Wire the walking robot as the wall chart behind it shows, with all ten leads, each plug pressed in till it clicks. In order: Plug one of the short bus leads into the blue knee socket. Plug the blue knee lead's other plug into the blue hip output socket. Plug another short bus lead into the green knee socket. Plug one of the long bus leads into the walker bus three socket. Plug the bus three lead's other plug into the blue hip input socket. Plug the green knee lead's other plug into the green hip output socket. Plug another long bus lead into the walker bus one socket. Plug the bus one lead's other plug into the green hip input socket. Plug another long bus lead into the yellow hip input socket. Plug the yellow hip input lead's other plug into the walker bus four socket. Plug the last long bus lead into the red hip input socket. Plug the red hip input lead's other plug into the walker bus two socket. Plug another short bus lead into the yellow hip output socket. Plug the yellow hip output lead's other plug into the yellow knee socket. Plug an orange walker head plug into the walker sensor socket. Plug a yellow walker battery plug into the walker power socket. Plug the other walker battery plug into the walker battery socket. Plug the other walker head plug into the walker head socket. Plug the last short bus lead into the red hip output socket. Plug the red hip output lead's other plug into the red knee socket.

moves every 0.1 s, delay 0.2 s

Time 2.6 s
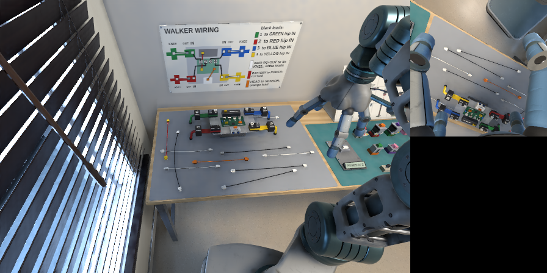C549 R585602345500600500402500519160t500407658i593500658m500593658r407500658e573552276

hold
B505500502
B518500505
B533500510
B543501513
B545501514
B538500511
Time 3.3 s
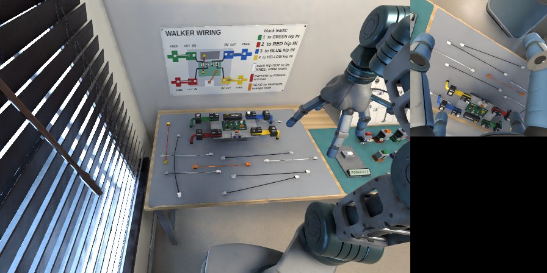C549 R585602345500600500402500520160t500407658i593500658m500593658r407500658e572552273

B524500506
B512500506
B515500515
B528501531
B541502546
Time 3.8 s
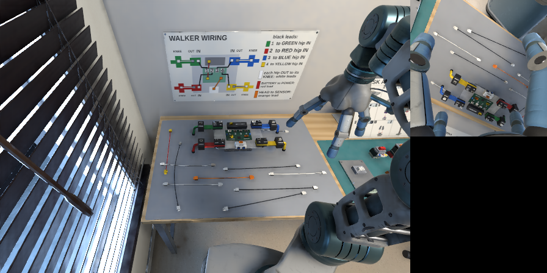C549 R585601345500600501402500520160t500407658i593500658m500593658r407500658e573552275

R498501503 B545502549
B540502542
B527501529
R501499498 B512500511
hold
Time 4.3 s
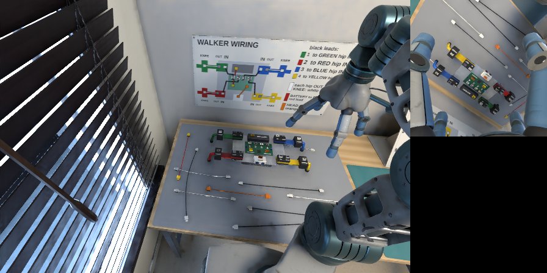C549 R585602345500600499402500520160t500407658i593500658m500593658r407500658e573552274

hold
hold
hold
hold
R500499500
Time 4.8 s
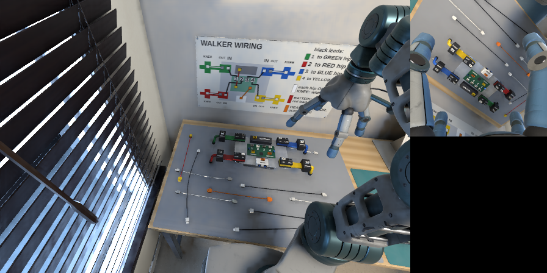C549 R585602345500600500402500519160t500407658i593500658m500593658r407500658e573552276

R500494500e500494500
R500486500e500485500
R500480500e500479500
R500479500e500478500
R500482500e500481500
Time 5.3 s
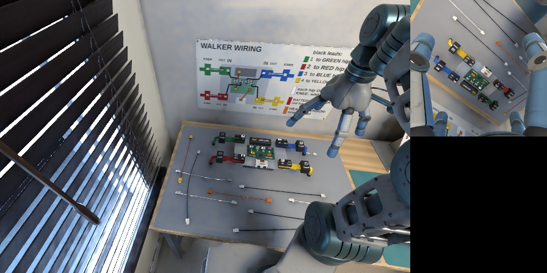C549 R585602345500600500402500520160t500407658i593500658m500593658r407500658e573552276

R500490500e500489500
hold
hold
hold
hold
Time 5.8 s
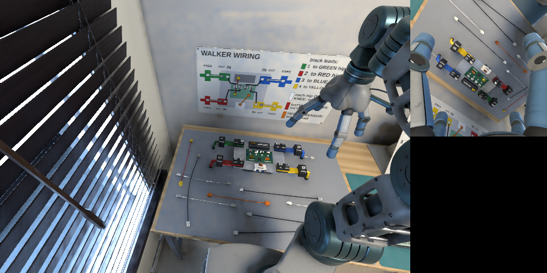C549 R585602345500600500402500520160t500407658i593500658m500593658r407500658e573552276

Rt500502499i503500498m500503498r497500498
Rt500504500i489500504m500489504r511500504
Rt500505500i485500505m500485505r515500505
Rt500509501i485500505m500485505r515500505
Rt500509501i484500504m500484504r516500504
Rt500510500i484500503m500484503r516500503
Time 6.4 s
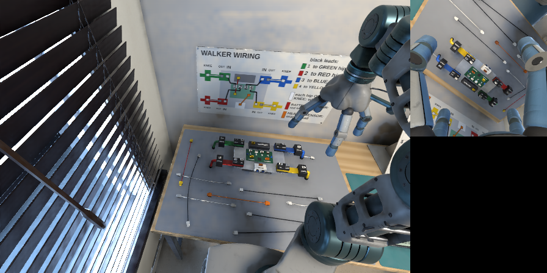C549 R585602345500600500402500520146t500415658i580500662m500580662r420500662e573552276

Rt500510500i484500503m500484503r516500503
Rt500510500i484500502m500484502r516500502
Rt500506500i484500501m500484501r516500501
Rt500503499i484500500m500484500r516500500
Ri484500499m500484499r516500499
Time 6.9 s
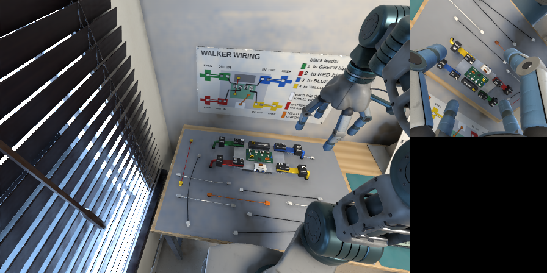C549 R585602345500600500402500520111t500429658i559500665m500559665r441500665e573552276

Ri484500499m500484499r516500499
R501501500500501500500i484500498m500484498r516500498
R504505503500506500500i485500497m500485497r515500497
R508509507500513500500i485500497m500485497r515500497
R512515512500522500500i485500496m500485496r515500496
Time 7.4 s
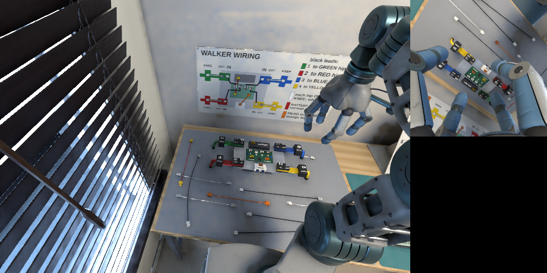C549 R586603346500600500403500523087t500429657i535500664m500535664r465500664e573552276

R516520515500529500500i488500496m500488496r512500496
R518523516500532500500
R519524517500534500500i495500497m500495497r505500497
R520525517501535500500
R520525517501535499500
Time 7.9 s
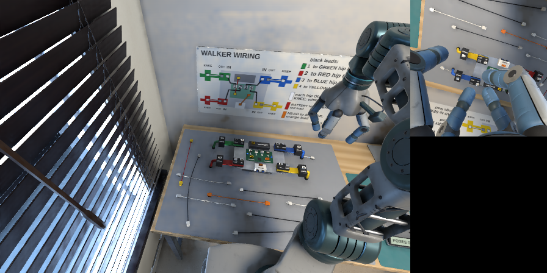C549 R594613353500600499427500568071t500429657i520500659m500520659r480500659e573552285

R519524517501534499500
R519524518501534500500
R520524518500535500500
R520524518500535499500
R519524517501534499500
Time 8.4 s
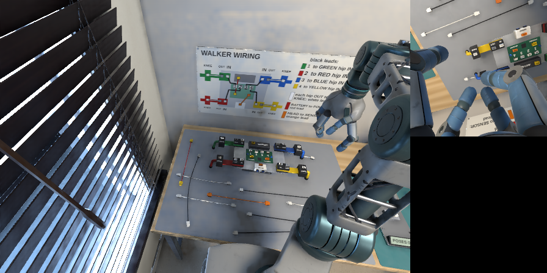C549 R606628364499600499490501599069t500429657i518500657m500518657r482500657e577554297

R519524517501534499500
R520524517501535500500
R519524518501535500500
R519524517500534499500
R519524518500534499500
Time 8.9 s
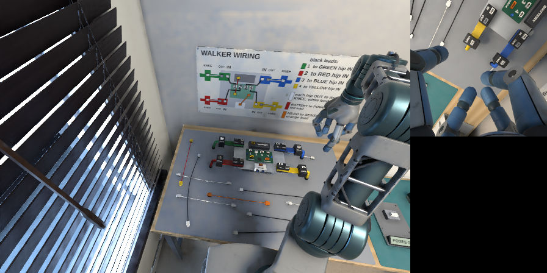C549 R616641373499600500552501585069t500429657i518500657m500518657r482500657e582559310

R518524518501534499500
R519524517501534499500
R519524516501534500500
R518524516501533500500
R517524516500532499500
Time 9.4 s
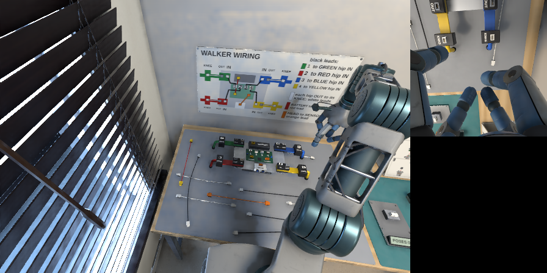C549 R626654382499600500593501538069t500429657i518500657m500518657r482500657e589568322

R517524516500532499500
R516525516501531499500
R515526515501530499500
R512528512501524499500
R508531509501516500500
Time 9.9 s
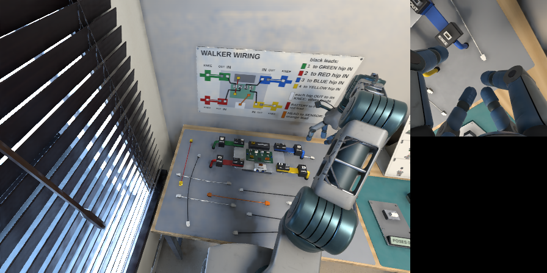C549 R635668390500600499598500481069t500429657i518500657m500518657r482500657e595581333

R504533505501509500500
R502534501
R501535500
R500535500
R500532500
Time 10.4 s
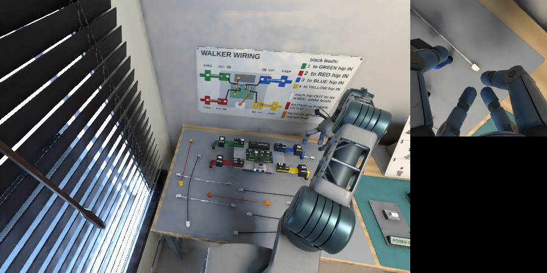C549 R637686392500600500595500470069t500429657i518500657m500518657r482500657e599592337

R500527500
R501516500
hold
hold
R499499500500501500500
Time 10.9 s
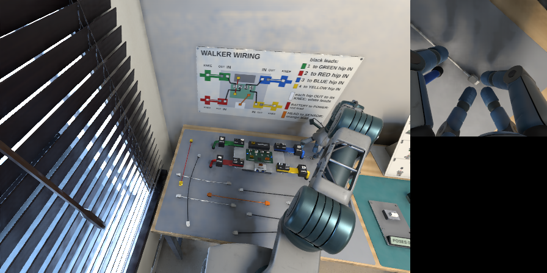C549 R637696392500600500595500470069t500429657i518500657m500518657r482500657e600598339

hold
R500500500
R499501499
R494504496
R490507494500501499500
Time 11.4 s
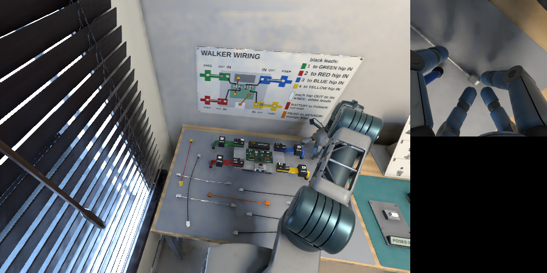C549 R636696391500600500595500469069t500429657i518500657m500518657r482500657e600598339

R492508496
R496508498
R498508498t500501501
R500507498500499500500
R502506497
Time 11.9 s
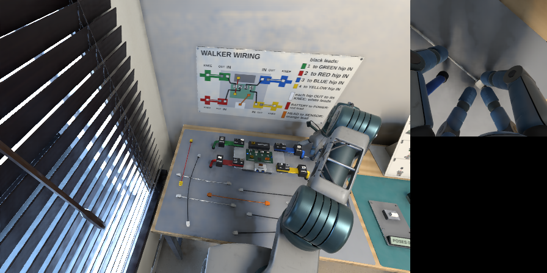C549 R634699390500600500594500467070t500429657i518500657m500518657r482500657e598597339

R502506497t500502501
R501506497m500501501
Rt500503500m500502502
R500506498m500504503
Rt500504499
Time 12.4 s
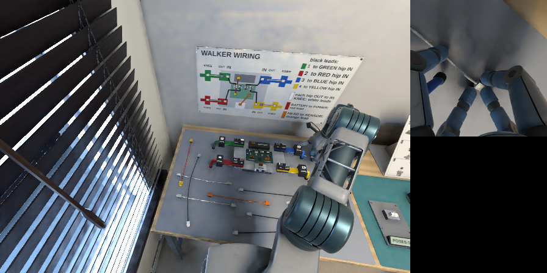C549 R635700390500600500594500467068t500429658i518500657m500516657r482500657e599598340

Rm500505503
Rt500504499m500506503
Rm500506503
R500503498t500503500m500506502
R499498498t500501502m500504502
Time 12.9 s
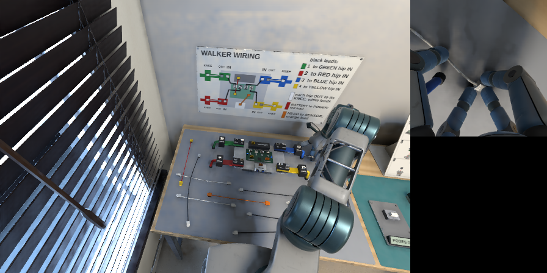C549 R635701390500600500594500467068t500431656i518500657m500519658r482500657e599598340

R499495498t500498503m500503501
Rt500496502m500499499
Rt500494501m500497498
R500499498t500495499m500497498
Rt500497497
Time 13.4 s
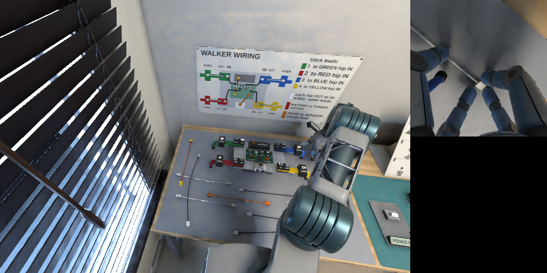C549 R634699390501600499594499467073t500428659i518500657m500520658r482500657e598597339

Rt500510498
Rt500518500m500499500
Rt500515501
R499500499
hold
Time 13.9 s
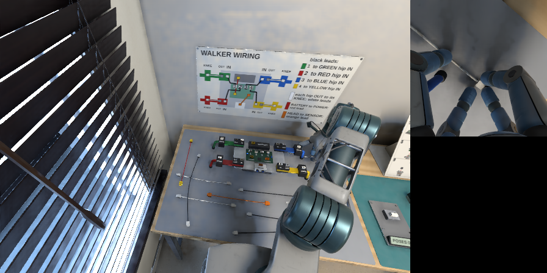C549 R634699390501600499594499467058t500441658i518500657m500519657r482500657e598597339

Rt500502500
Rt500505499
Rt500507498
Rt500508498
Rt500507498
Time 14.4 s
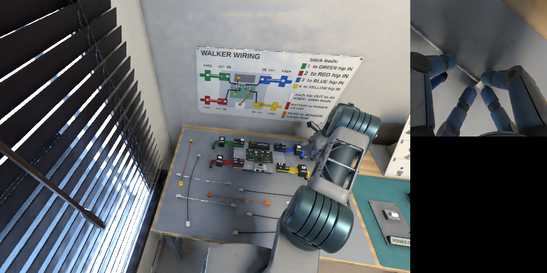C549 R634699390500600499594500467051t500448657i518500657m500518657r482500657e599597339

Rt500507498
Rt500507497
Rt500507497
Rt500507497
Rt500506497
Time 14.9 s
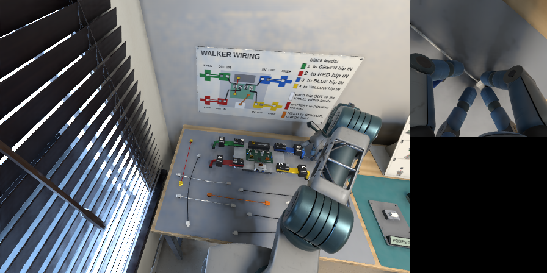C549 R634699390500600500594500467039t500460653i518500657m500518657r482500657e599597339

Rt500506497
Rt500506496
Rt500506496
Rt500506496
Rt500506496
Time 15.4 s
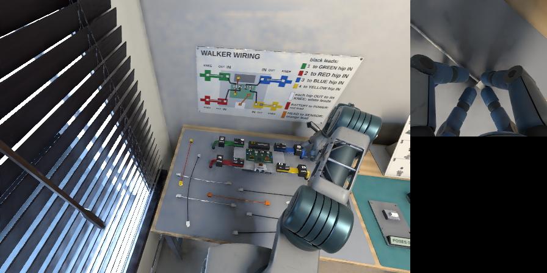C549 R634699390500600500595500468029t500470648i518500657m500518657r482500657e599597339

Rt500506496
R501502500
R501504500
R501505499m500499500
R500506500
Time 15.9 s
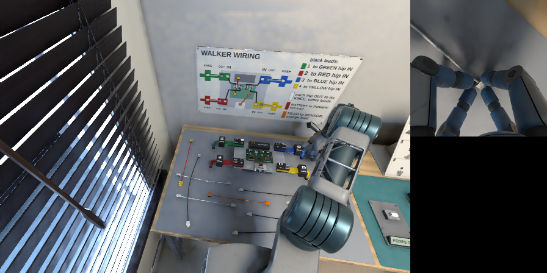C549 R635700390500600500595499468021t500478643i518500657m500518657r482500657e599597339

R499506500m500500501
hold
R497505501m500502502
Rm500503503
Rm500504503
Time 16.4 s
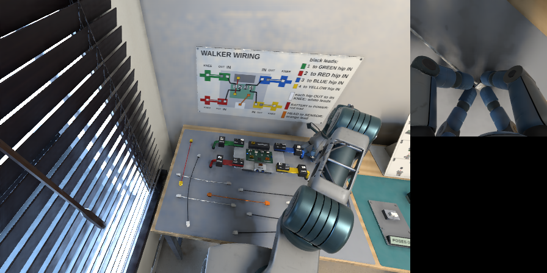C549 R635701390501600500595499468020t500478643i518500657m500517657r482500657e599598340

Rm500505503
Ri498500500r502500500
Ri494500500m500503501r506500500
Ri494500500m500501500r506500500
Ri494500500r506500500
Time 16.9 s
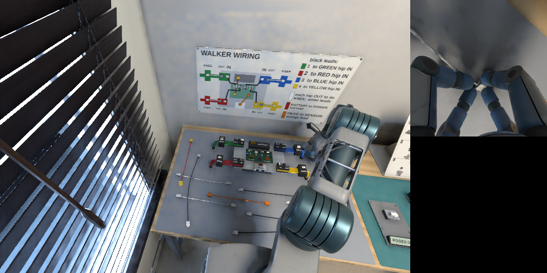C549 R635701390501600500595499468022t500478643i516500657m500519658r484500657e599598340

Ri494500500m500499500r506500500
Rm500498500
Ri494500499m500496499
Ri491500498m500495499r508500498
Ri489500496m500494498r511500496
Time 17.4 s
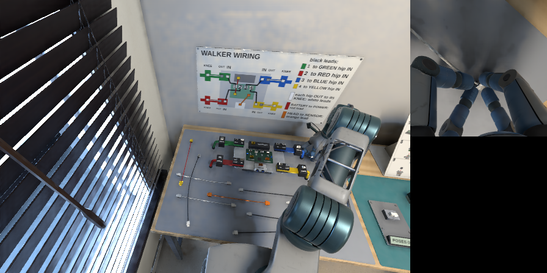C549 R635700390501600500595499468022t500478643i514500660m500519658r486500660e599598340

Ri486500493r513500494
R498507500
hold
hold
R498501500
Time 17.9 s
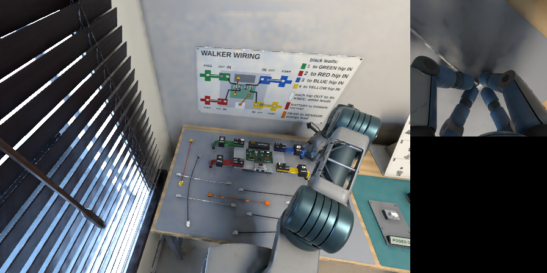C549 R635700390501600500595499468021t500478643i514500660m500518658r486500660e599598340

R498495500
R499487500
R500479500
R501468500i494500496m500502500r506500496
R500456500i493500496m500504500r507500496
R500444499i492500495m500505500r509500495
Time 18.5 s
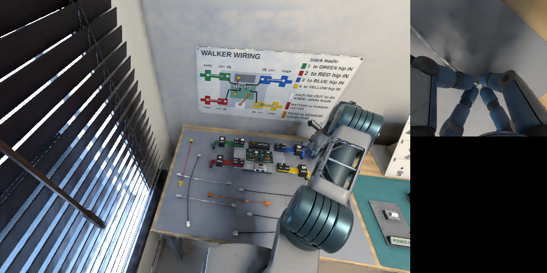C549 R634694390500600500595500468019t500478643i514500660m500516657r486500660e598592338

R500436500i488500494m500505500r512500494
R500432501i486500493r514500493
R499431500m500499500
R499431500500499501500
R501433500500495500500
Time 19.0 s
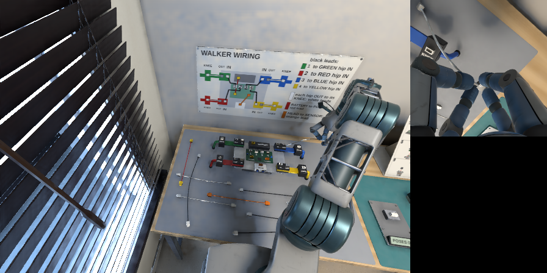C549 R635662390501600500595499468024t500478643i514500659m500522657r486500659e593579331

R503443500501484498500
R504455500503472497500
R506472500503462497500
R507486500501457497500
R507494501500455496500
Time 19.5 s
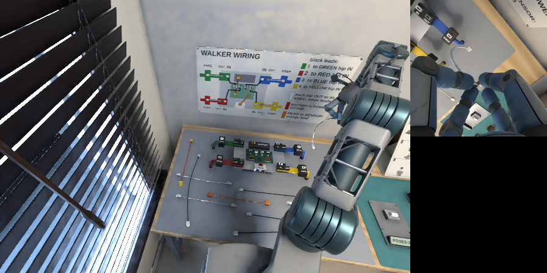C549 R636631390504600505600496506023t500478643i514500659m500520658r486500659e593574327

R507496501500455495500
R507495500500455494500
R508496500500455494500
R507499501499455494500
R508506500497457496500
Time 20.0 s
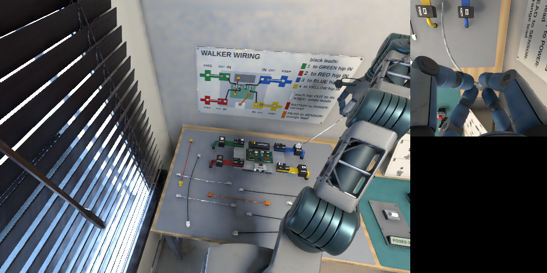C549 R640628390507599510562488578023t500478643i514500659m500520658r486500659e594574326

R505527501494467499500e509512507
R504549501493480502500e509518512
R499561500493490504500
R492560500494497504500
R483551497
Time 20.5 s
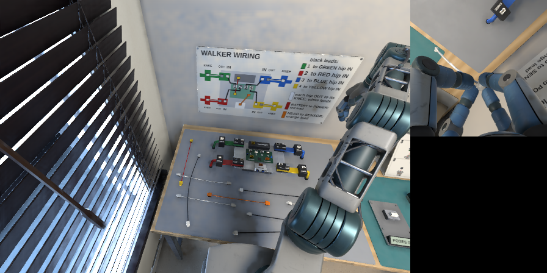C549 R642645390502600503515497599023t500478643i514500659m500520658r486500659e598581330

R476540495
R468530493
R465525493
R466521496
R468516499
